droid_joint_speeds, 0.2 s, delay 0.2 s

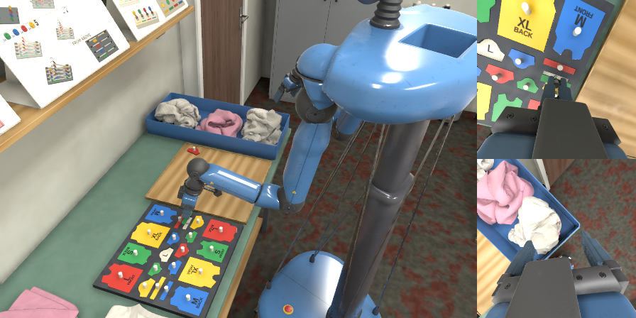R joints 12 10 125 0 -110 0, 517 -308 227, 41 -9 -91, -21 -98 0, 94. L joints 29 -1 109 -1 -96 3, 424 412 68, 19 12 -97, 54 -84 0, 11. Torso joints 717. Base. Camera -355 1058 1105, 51 -60 -62, -75 -66 2

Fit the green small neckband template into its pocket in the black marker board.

[0.00, 0.00, 0.00, 0.00, 0.00, 0.00, 0.00, 0.00, -0.02, -0.14, 0.00, 0.16, 0.00, 1.00, 0.000, 0.000, 0.000, 0.00]
